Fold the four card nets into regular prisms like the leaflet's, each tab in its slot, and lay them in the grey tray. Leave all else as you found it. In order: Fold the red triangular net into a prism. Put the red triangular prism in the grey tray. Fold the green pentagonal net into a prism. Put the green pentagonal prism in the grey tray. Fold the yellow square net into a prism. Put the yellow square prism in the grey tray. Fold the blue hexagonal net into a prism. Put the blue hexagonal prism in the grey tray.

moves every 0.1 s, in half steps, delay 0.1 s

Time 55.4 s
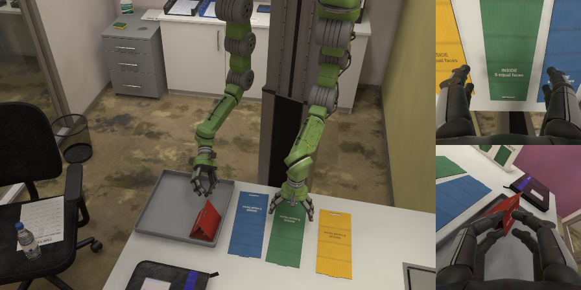C540 R480785521501541409412456480011t519486647i518513646m482513647r482486647e518731638 L561793501500600500403500525126t518574647i518426647m482426646r482574646e592715570

hold
hold
hold
hold
Rr500501499 L498514496t500498500i500503500m500503501r500497501
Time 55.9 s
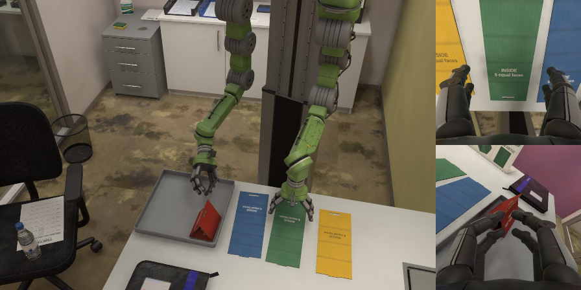C540 R480784521501541409412456480011t519486647i518513646m482513647r482486647e518731639 L561793501500600500403500525126t518574647i518426647m482426646r482574646e592715570

L496530490t500493502i500511503m500511503r500489503
L494546484t500498500i500502500m500503501r500497501
L494554482t500493502i500510503m500511503r500489503
L494550486t500501498i500497498m500496498r500503498
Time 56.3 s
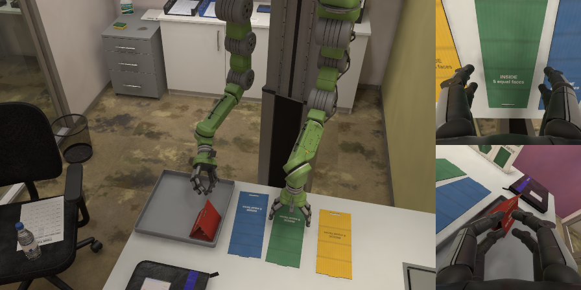C540 R480784521501541409412456480011t519486647i518513646m482513647r482487646e518731639 L560800498500600501403500525122t518570648i518432648m482432648r482568648e590716567

L498538494t500499500i500503500m500503500r500497500
L500524500t500503499i500494498m500494498r500506498
L502516502
hold
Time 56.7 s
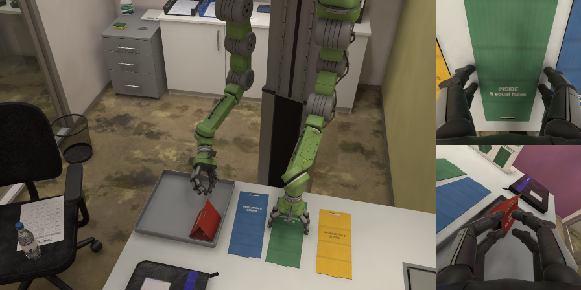C540 R480784521501541409412456480011t519486647i518513646m482513647r482487646e518731639 L559807497500600501403500525122t518570647i518432648m482432648r482568648e589718563

Lt500501499m500498499
Lr500501499
L500502502i500499499m500499499
Lr500501499
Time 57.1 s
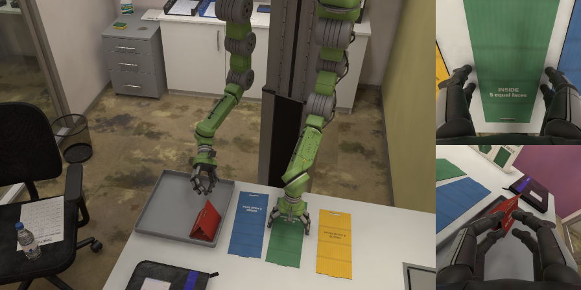C540 R480784521501541409412456480011t519486647i518513646m482513647r482487646e518731639 L559808497500600500403500525126t518571646i518429647m482429647r482570647e589719563

R502498502
Lm500499500
Lr500501500
Lt500497500i500504500m500503500r500497500
L502498502t500491500i500509500m500510500r500490500
Lt500488500i500513500m500513500r500487500
L500496502t500489500i500513500m500513500r500487500
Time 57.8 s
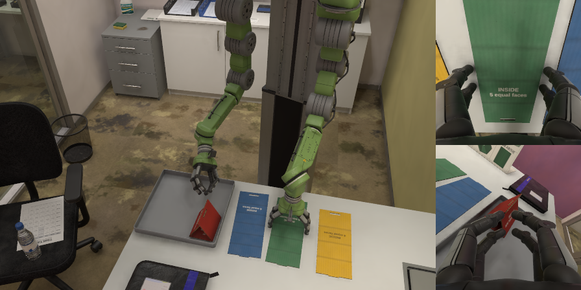C540 R480784521501541409412456480011t519486647i518513646m482513647r482487646e518731639 L559808497500600500403500525116t518566646i518434646m482434646r482565646e589719563

Lt500499501i500502501m500502501r500498501
L500498502t500496502i500512502m500512502r500489502
Lt500495502i500512502m500513502r500488502
Lt500493501i500514501m500514501r500486501
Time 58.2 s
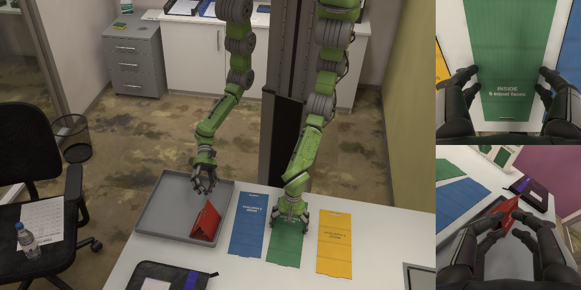C540 R480784521501541409412456480011t519486647i518513646m482513647r482487646e518731639 L559807497500600500403500525102t518560647i518442647m482442647r482557647e589718563

Lt500493501i500513501m500513501r500487501
L500500502t500494501i500515501m500515501r500485501
L500500502t500494501i500516501m500516501r500483501
Lt500493500i500517500m500517500r500481500
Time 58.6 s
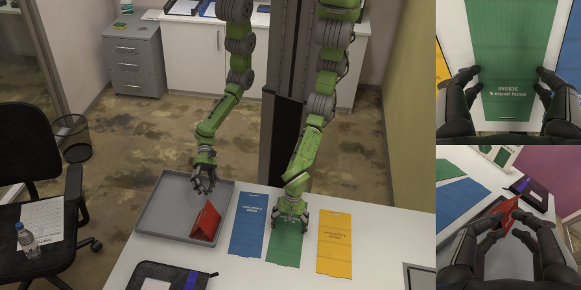C540 R480784521501541409412456480011t519486647i518513646m482513647r482487646e518731639 L559807497500600500403500525096t518556648i518445647m482444647r482557647e589718563

Lt500492500i500519500m500519500r500479500
Lt500491500i500520500m500520500r500477500
Lt500489500i500522500m500522500r500476500
R500496500500500498500t500498500i500503500m500503500r500497500 Lt500488501i500523500m500523500r500474500
R496488498502500492500t500492500i500509500m500508500r500491500 L500494502t500487501i500525500m500525500r500472500
R492476496502498484500t500487500i500514500m500513500r500486500 L500486502t500486500i500527499m500527499r500471499
R486462494503496472500t500483499i500517500m500517500r500483500 L502470500t500485500i500528499m500528499r500469499
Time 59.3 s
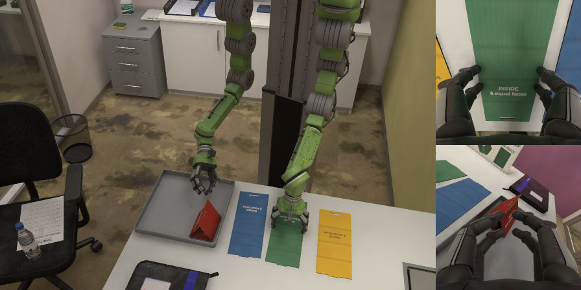C540 R480783521502541409411458480015t519484647i518516646m482516647r482485646e518731638 L559807497500600500403500525095t518556648i518445647m482445647r482558647e589718563

R482452490503494466500t500482499i500519500m500519500r500481500 L502458500t500483501i500530499m500530499r500467499
R482448490505494462500t500482500i500519500m500520500r500481500 L498450502500500502500t500482500i500531498m500531498r500466498
R482448490505494462500t500482500i500519500m500520500r500481500 L492446504502504506500t500481500i500533498m500533498r500464498
R482450490505494462500t500482500i500519500m500519500r500481500 L482442506506508512500t500480500i500534498m500534498r500463498
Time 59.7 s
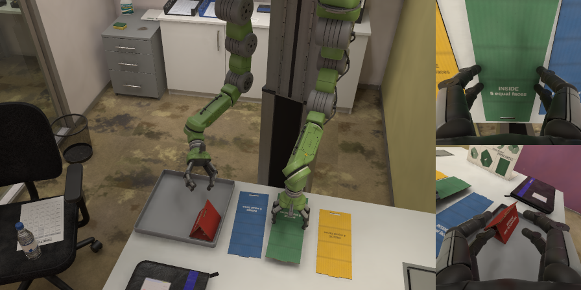C540 R477775519514542410405479476057t519463646i518536647m482536647r482464646e516731633 L559799497499600500403499525095t518556648i518445647m482445647r482558647e590716565

R480450490505494462500t500482500i500519500m500519500r500481500 L472442507508512520500t500479500i500536497m500536497r500461497
R480448490505496462500t500483500i500519500m500519500r500481500 L464446511509514526500t500478500i500537497m500537497r500460497
R480446488503496462500t500482500i500519500m500519500r500481500 L460452513511516528500t500477499i500539496m500539496r500458496
R482448490505494462500t500488501i500515500m500515500r500485500 L456458513513518530500
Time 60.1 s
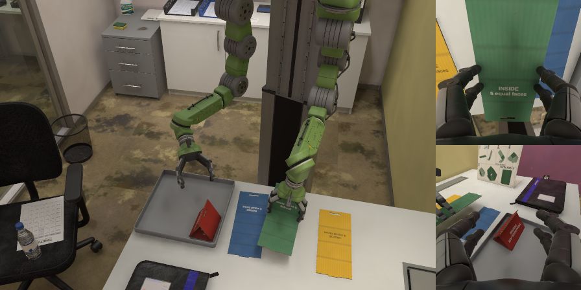C540 R473764516528539412404506472102t519441647i518559647m482559647r482441647e510731626 L553788498487599505406486532095t518556648i518445647m482445647r482558647e590713566

R482450490505494462500m500508500 L456460511513518530500
R482450490505494462500t500495500m500503500 L456458511513518532500
R482450490503494462500 L456458511513518532500
R482448490503494462500t500498499m500500499 L458458511511518532500
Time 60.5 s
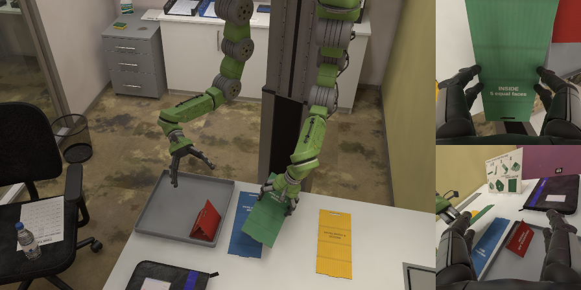C540 R470754514541533415410533470126t519428648i518574647m482574647r482426647e502729619 L544779501468593516416464541095t518556648i518445647m482445647r482558647e590711563

R482450490505494462500 L458460511511518530500e493496476
R482450490505494462500 L456460513513518530500e493498474
R482450490503494462500 L456460513513518532500
R482450490503496462500 L456460511511518532500
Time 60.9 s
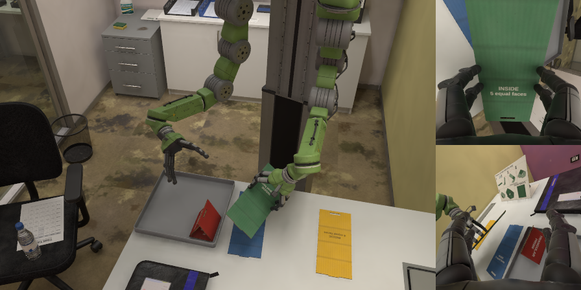C540 R466743511552522417424557468126t519426647i518574647m482574646r482426647e493727612 L534770503451583528432444547095t518556648i518445647m482445647r482558647e589710559

R484450490505496462500 L456460513511518530500
R484448490505494462500 L456458513513518530500
R484450490503494462500 L456460513513518532500
R484452490503494462500 L456460511511518532500
